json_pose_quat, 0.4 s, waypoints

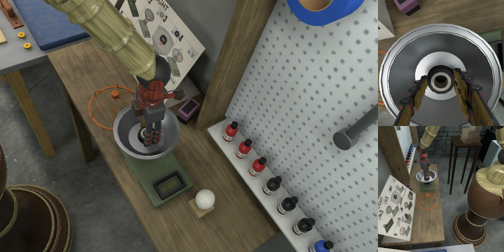R 633 -12 1034, 0 0 -100, 19 -98 0, 51. Base. Camera 514 -492 1896, 25 47 -85, 96 -22 15
{"arm": {"position": [0.633, -0.012, 1.034], "rotation": [0.002, 0.995, 0.095, -0.002], "gripper": 0.051}, "base": [0.000, 0.000, 0.000]}

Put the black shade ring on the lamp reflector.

{"arm": {"position": [0.632, -0.012, 1.033], "rotation": [-0.001, 0.995, 0.095, -0.005], "gripper": 0.066}}
